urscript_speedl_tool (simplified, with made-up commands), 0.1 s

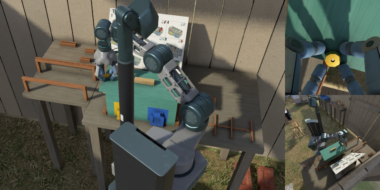R -155 1029 1174, 0 100 0, -60 0 -80, 42, tips 0 -31 158, 30 0 157, 0 31 158, -31 0 158. Base. Camera 1223, 1 70 71, 100 -2 0

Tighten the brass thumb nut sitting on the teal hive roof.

speedl(in_tool([0.003, 0.000, -0.003, 0.04, 0.01, -1.11]), a=5)
rq_move(189)
set_thumb([0.000, 0.000, 0.000])
set_index([0.000, 0.000, 0.000])
set_middle([0.000, 0.000, 0.000])
set_ring([0.000, 0.000, 0.000])
set_base([0.000, 0.000, 0.00])
